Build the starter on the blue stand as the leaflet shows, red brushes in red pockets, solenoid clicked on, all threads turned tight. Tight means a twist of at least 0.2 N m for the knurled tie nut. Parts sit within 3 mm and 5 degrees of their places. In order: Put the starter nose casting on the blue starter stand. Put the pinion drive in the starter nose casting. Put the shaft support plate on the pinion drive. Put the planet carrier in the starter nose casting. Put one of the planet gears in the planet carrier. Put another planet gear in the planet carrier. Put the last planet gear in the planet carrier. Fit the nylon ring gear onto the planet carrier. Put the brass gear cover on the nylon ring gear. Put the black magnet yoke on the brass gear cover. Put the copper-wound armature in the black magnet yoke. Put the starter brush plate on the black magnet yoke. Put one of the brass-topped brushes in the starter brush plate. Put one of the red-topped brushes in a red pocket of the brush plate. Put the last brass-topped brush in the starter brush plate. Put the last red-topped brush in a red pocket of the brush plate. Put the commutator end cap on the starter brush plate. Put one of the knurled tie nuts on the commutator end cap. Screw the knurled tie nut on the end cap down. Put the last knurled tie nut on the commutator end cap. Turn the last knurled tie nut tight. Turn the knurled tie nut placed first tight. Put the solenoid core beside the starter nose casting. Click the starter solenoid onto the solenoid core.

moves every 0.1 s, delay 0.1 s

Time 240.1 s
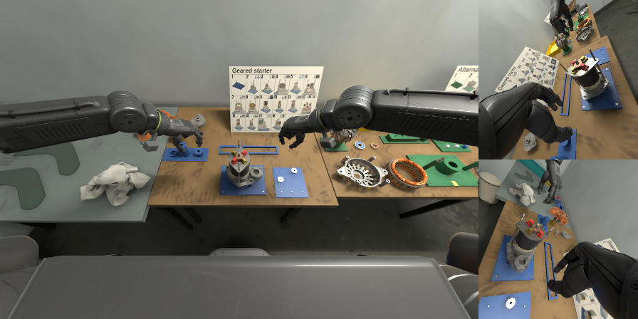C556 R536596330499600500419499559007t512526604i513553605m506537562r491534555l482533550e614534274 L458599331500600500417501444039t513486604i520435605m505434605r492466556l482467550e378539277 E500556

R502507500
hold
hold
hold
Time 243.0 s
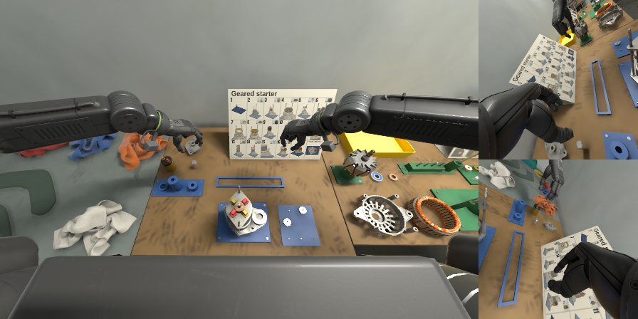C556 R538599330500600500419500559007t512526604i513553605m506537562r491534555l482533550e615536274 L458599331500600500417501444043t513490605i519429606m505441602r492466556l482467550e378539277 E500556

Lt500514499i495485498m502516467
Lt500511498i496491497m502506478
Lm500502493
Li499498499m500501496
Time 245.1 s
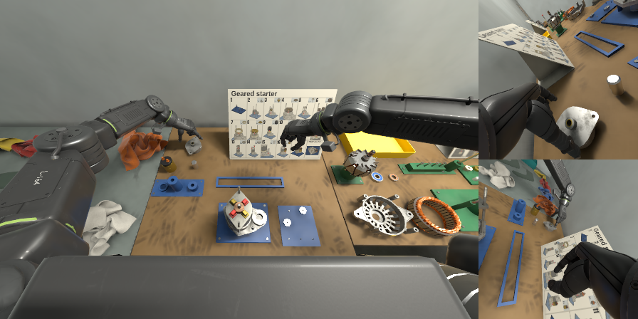C557 R538599330500600500419500559007t512526604i513553605m506537562r491534555l482533550e615536273 L443636371501600499401501485059t512510603i513414605m505464563r492466556l482467550e409568301 E500556

L499503499501500501500
L500501499
hold
hold
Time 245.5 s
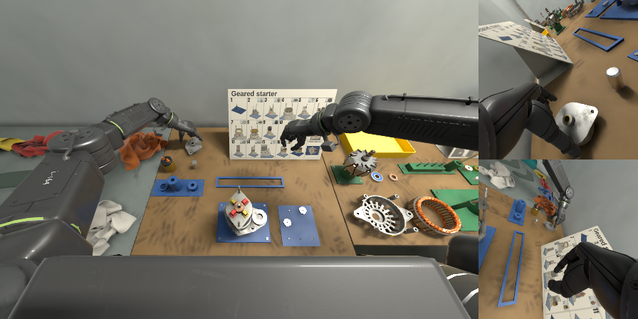C556 R538599330500600500419500559007t512526604i513553605m506537562r491534555l482533550e615536273 L442639372500600500401500485059t512510603i513414605m505464563r492466556l482467550e411569302 E500556

hold
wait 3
L499498498
hold
hold
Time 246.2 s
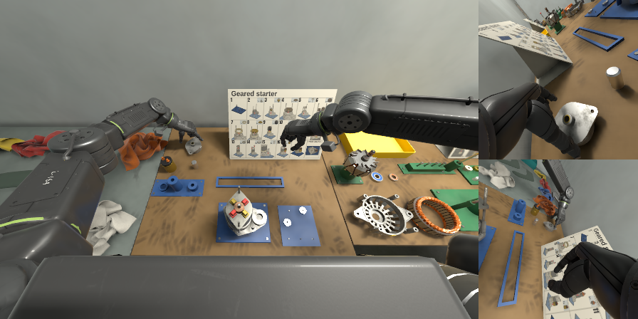C556 R538599330500600500419500559007t512526604i513553605m506537562r491534555l482533550e615536273 L442639372500600500401500485059t512510603i513414605m505464563r492466556l482467550e411569302 E500556

hold
L500505498
L501511497
L501516497
L501517498
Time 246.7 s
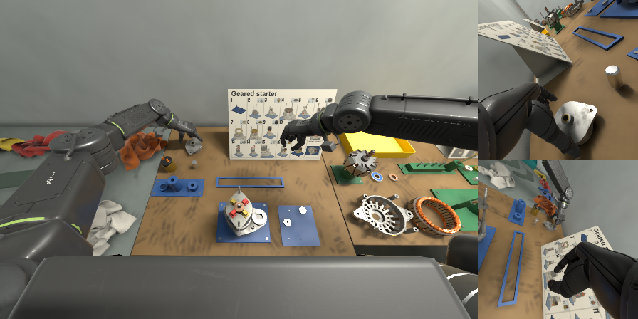C556 R538599330500600500419500559007t512526604i513553605m506537562r491534555l482533550e615536273 L442641372500600500401500485059t512510603i513414605m505464563r492466556l482467550e412570302 E500556

L500515499
L500512498
L500506498
hold
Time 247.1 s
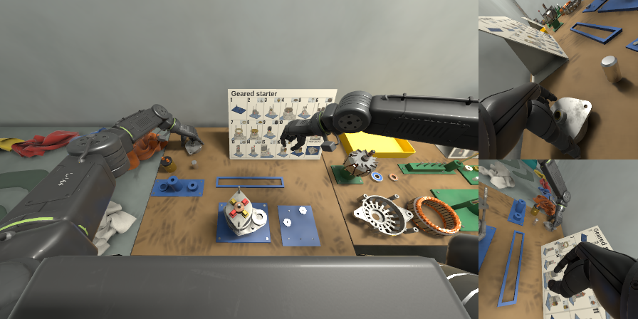C556 R538599330500600500419500559007t512526604i513553605m506537562r491534555l482533550e615536273 L442647371500600500401500485059t512510603i513414605m505464563r492466556l482467550e417574303 E500556

hold
hold
L500500498501499500500t501495501i500505500
Lt501490501i500505500
L500500498t500492501i500504500
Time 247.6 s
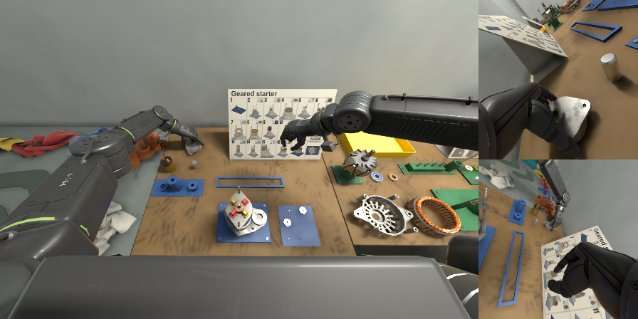C556 R538599330500600500419500559007t512526604i513553605m506537562r491534555l482533550e615536273 L442647372500600500401500485057t512509604i513415605m505464563r492466556l482467550e417574303 E500556

Lt500496501i500499500
Lt500491502i500505501m500500498r500500499l500500499
Lt500485503i500511502m500500497r500500497l500500498
Lt500483502i500515502l501500498
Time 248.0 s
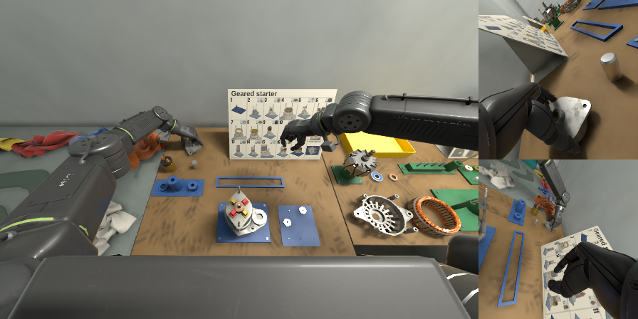C556 R538599330500600500419500559007t512526604i513553605m506537562r491534555l482533550e615536273 L442648372500600501401500484052t513505604i513418606m505464562r492466556l482467550e416575303 E500556

Lm500500497l501500498
Lm500500497r500500498l501500498
L500497498r500500498
L500489498m500500497r500500498l500500498e493490501
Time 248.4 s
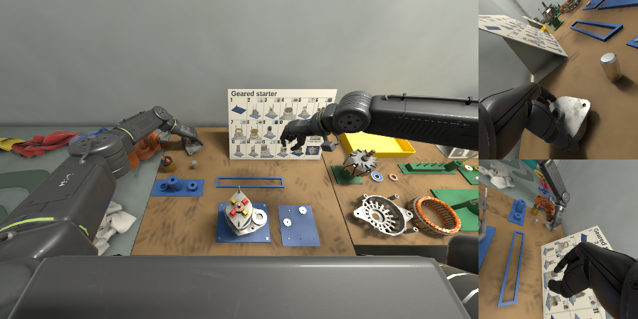C556 R538599330500600500419500559007t512526604i513553605m506537562r491534555l482533550e615536274 L442647372500600500401500484050t513504605i513419606m505464558r492467552l483467547e416574303 E500556

L501479498
L503465493m500500497r500500498l500500498
L506455485500499500500
L511451475500498500500
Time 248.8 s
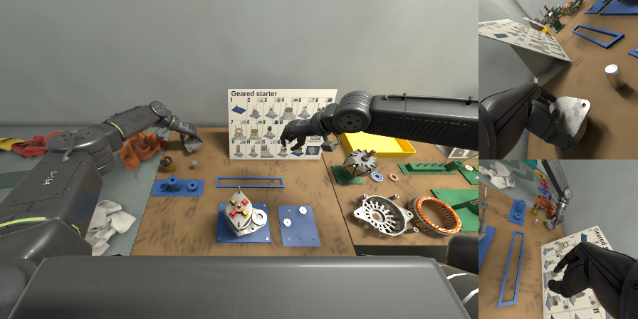C557 R538599330500600500419500559007t512526604i513553605m506537562r491534555l482533550e615536273 L443640370500600501401500484050t513504605i512419606m506464555r492467550l482467545e411569302 E500556

L515451467m500499499r500499498l500499498
L517452462499498499500e465466480
L518453461499498499500
L518454461499497499500
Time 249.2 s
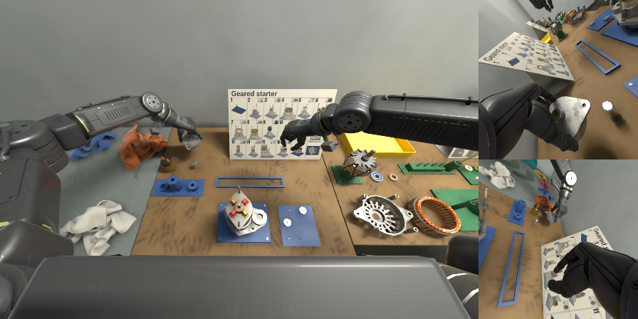C556 R538599330500600500419500559007t512526604i513553605m506537562r491534555l482533550e615536273 L448623360499600501402499481050t513504605i512419606m505463553r492466548l482466543e395558295 E500556

L518454461m500499499r499499499l500499499
L518453461499498500500
L518454461499498500500e486475484
L518456463499498500500e488477485
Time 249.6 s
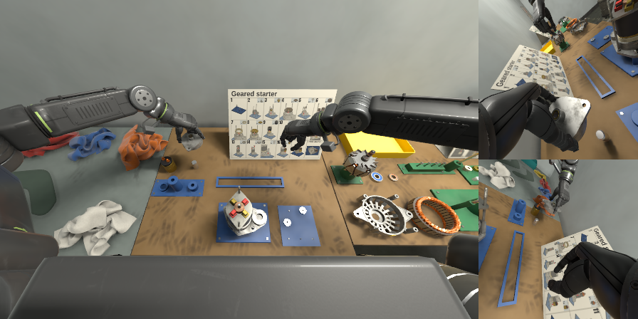C556 R538599330500600500419500559007t512526604i513553605m506537562r491534555l482533550e615536274 L454607346499600501402499478051t513504605i512419606m505462553r491465547l482465542e387548288 E500556

L516459466499498499500e491480487
L513467473
L509475480500499500500
L505486488
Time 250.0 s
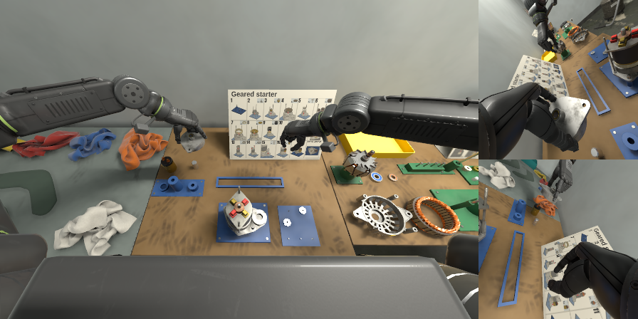C556 R538599330500600500419500559007t512526604i513553605m506537562r491534555l482533550e615536274 L460594335500600501403500476051t513504605i512419606m505462553r491465547l482465542e382540283 E500556

hold
hold
hold
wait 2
B497499500
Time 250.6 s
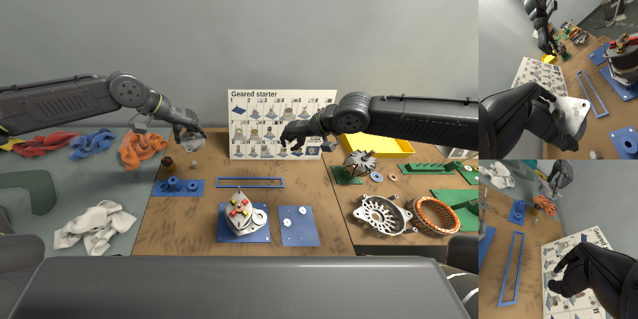C556 R538599330500600500419500559007t512526604i513553605m506537562r491534555l482533550e615536274 L460592333499600501403500476051t513504605i512419606m505462553r491465547l482465542e382539281 E500556

B487495500
B473490500
L502496494 B460486500
B450483500
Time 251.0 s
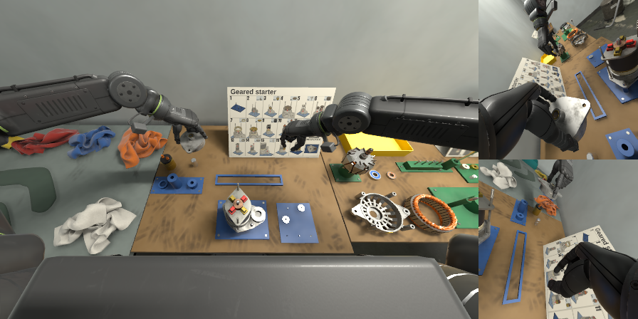C557 R538600329500600499419500559007t512526604i513553605m506537562r491534555l482533550e616536271 L461593332500600500403500476051t513504605i512419606m505462553r491465547l482465542e383539278 E500556

B445481500
B445481500
B450483500
B458485500
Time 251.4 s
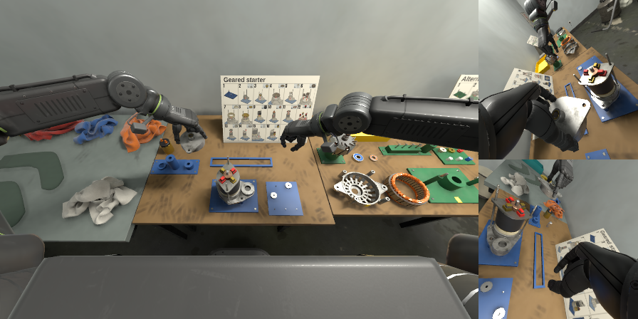C556 R538599330500600500419499559007t512526604i513553605m506537562r491534555l482533550e615536275 L460591333499600501403500476051t513504605i512419606m505462553r491465547l482465542e381539282 E500556

B469489500
B483494500
hold
hold
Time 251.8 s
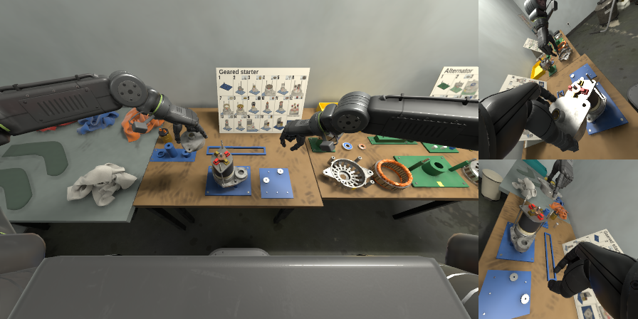C556 R537599331499600500419499559007t512526604i513553605m506537562r491534555l482533550e614536276 L460591334499600501403499476051t513504605i512419606m505462553r491465547l482465542e381539284 E500556

hold
hold
hold
L501497496500500500500
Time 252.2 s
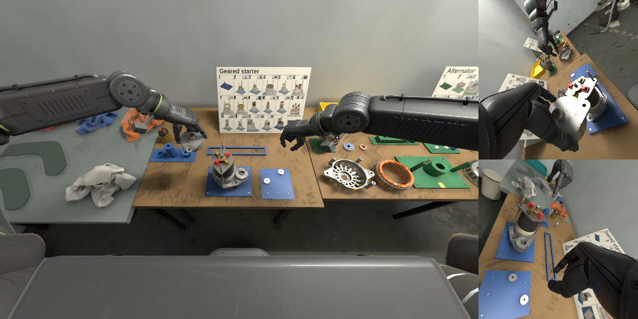C557 R538600330500600500419500559007t512526604i513553605m506537562r491534555l482533550e615536273 L460592333499600500403500476051t513504605i512419606m505462553r491465547l482465542e382539281 E500556

hold
hold
L508500497
L518499493
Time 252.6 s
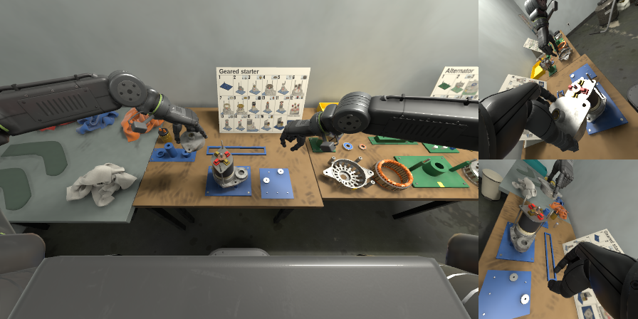C556 R538599330500600500419500559007t512526604i513553605m506537562r491534555l482533550e615536274 L460592333500600500403500476051t513504605i512419606m505462553r491465547l482465542e382539282 E500556

L533499488
L543500486500501499500t499485502i501514502r500499500
L548504484499501499500e524493526
L546507485e526494526
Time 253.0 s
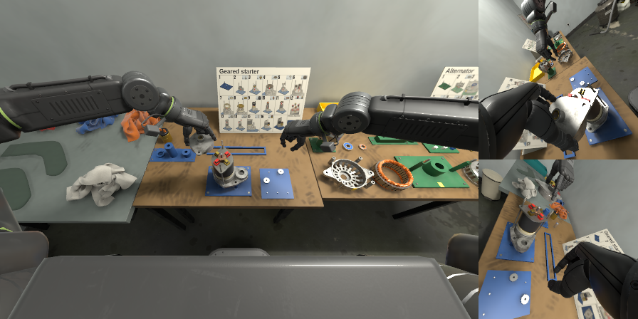C556 R538599330500600500419500559007t512526604i513553605m506537562r491534555l482533550e615536274 L470592330499600500403499476051t512504605i513419606m505462552r491465547l482465542e386538286 E500556

L532511489e519499519
L516513493500500499500e511504511
L504511497e504503504
L500507498t501486502i500515502e502503502
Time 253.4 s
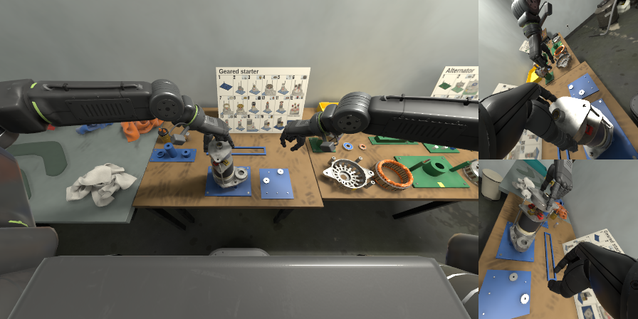C556 R538600330500600500419500559007t512526604i513553605m506537562r491534555l482533550e614536274 L482596326500600499403500476051t511503605i513419606m505462552r491464547l482465542e392537293 E500556

hold
L500501499
hold
Lt502485502
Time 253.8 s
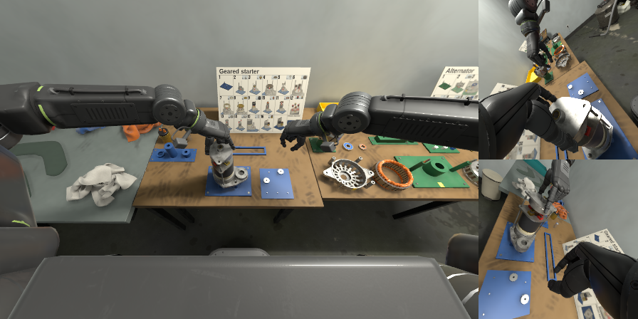C556 R538599330500600500419500559007t512526604i513553605m506537562r491534555l482533550e615536274 L483598326501600499403500476051t512504605i513419606m505462552r491464547l482465542e393537294 E500556

hold
hold
hold
L500498498501498500500
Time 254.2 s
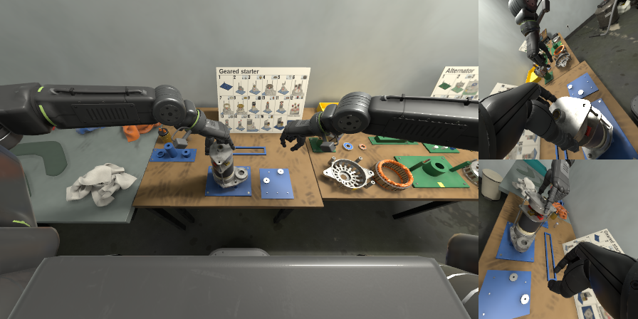C556 R538599330500600500419500559007t512526604i513553605m506537562r491534555l482533550e615536274 L483598326501600499403500476051t513504605i513419606m505462552r491464547l482465542e393538294 E500556

L500499498
L499502498
L499505498
L499506498
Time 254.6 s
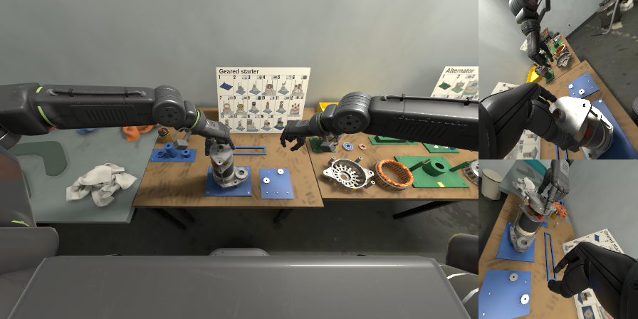C556 R538599330500600500419500559007t512526604i513553605m506537562r491534555l482533550e615536274 L483598326501600500403501475051t513504605i513419606m505462552r491464547l482465542e393537293 E500556

L500506499
L500506499
L500507499
L499507499
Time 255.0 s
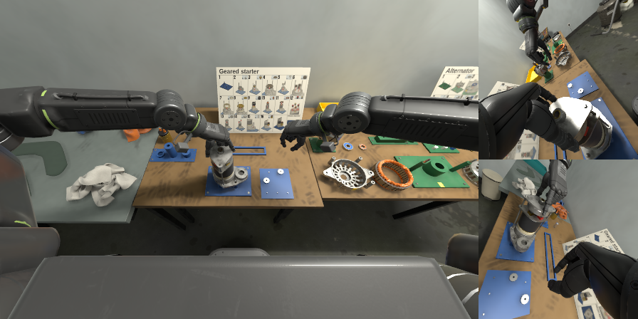C556 R538599330500600500419500559007t512526604i513553605m506537562r491534555l482533550e615536274 L483600326501600500403501475051t513504605i513419606m505462552r491464547l482465542e393539294 E500556

L499506499
L500506499
L500506498
L500506498
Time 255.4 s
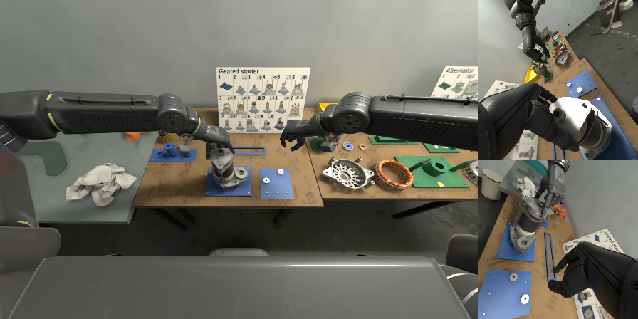C556 R538599330500600500419500559007t512526604i513553605m506537562r491534555l482533550e614536274 L483603326501600500403500475051t513504605i513419606m505462552r491464547l482465542e393540294 E500556

L499506499
L499505499
hold
hold
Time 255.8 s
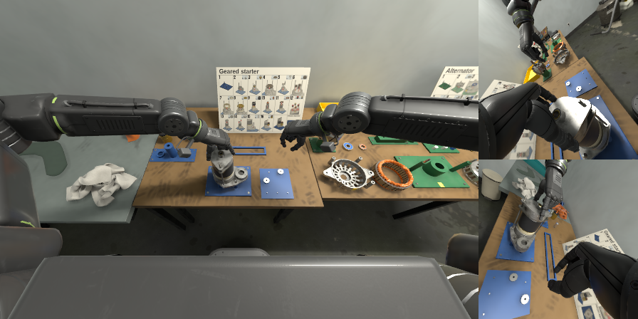C556 R538599330500600500419500559007t512526604i513553605m506537562r491534555l482533550e615536274 L483605326501600500403501475051t513504605i513419606m505462552r491464547l482465542e393541294 E500556

R497506498500494500500t501495500i500504500 Lt500489501i500510501
R495513497500487500500t501490500i500510500 L500500499t500496501i500503501
R494519496500482500500 Lt500501500i500499500
R494521496500480500500 Li500499500
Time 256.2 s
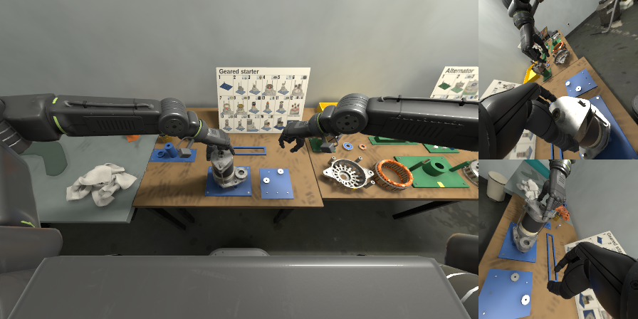C556 R537601330500600500415500553012t513522604i513557605m506537562r491534555l482533550e614537275 L483605326500600500403500475052t513504605i513419606m505462552r491464547l482465542e393541295 E500556

R493522496500479500500 Lt500501500i500499500
R493522495500479500500 Lt500501500i500499500
R493522495501479500500 L499499499
R493522495501479500500 L499496499
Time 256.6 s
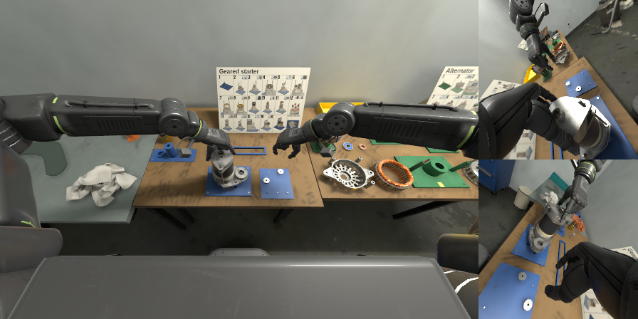C556 R535609328500600500405500530021t513516604i513563605m506537562r491534555l482533550e612541279 L483605326500600500403500475056t513507604i513417606m505462552r491464547l482465542e393541294 E500556

R493522495500479500500 L500488499
R493522495500479500500e487514516 L499478499e498487497
R493522496500479500500e487515515 L491467500500498501500t500501500i500499500m500501503r500501502l500501501
R494522496500479500500e486515515 L480463500500496501500i500497499m500502506r500502505l500502504
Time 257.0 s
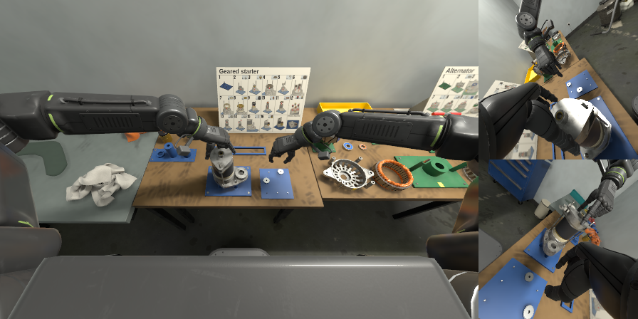C556 R532618327500600500400500505022t513516604i513563605m506537562r491534555l482533550e608547284 L482602326501600500403501475056t513508604i513416606m505462552r491464547l482465542e393539294 E500556

R493522495500480500500e485515515 L463473502500491500500t500501500m500502506r500500504l500501503
R493522495500480500500 L448489504500487500500t500501500i500497499m500501506r500500503l501501505
R492522495500479500500 L438501505500484500500m500500504r500500502
R493522496501479500500 L434506505499484501500m500499503l501501503
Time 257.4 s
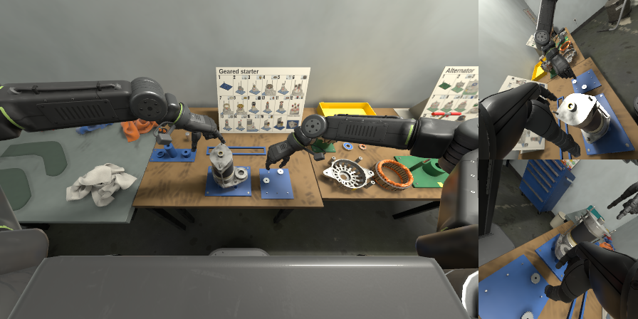C556 R530626326500600499402500479022t513516604i513563605m506537562r491534555l482533550e603552289 L471592327500600501406500466057t513509604i513414605m505464559r491465551l482466546e385536285 E500556

R493522496501479500500 L436507505499484501500i500499500r500500502l500501502
R494522496501480500500 L442509505500485501500l500500501
R495523496500480500500 L458512503500489501500r500500502l500500501
R495522496500482500500e479512513 L475515501
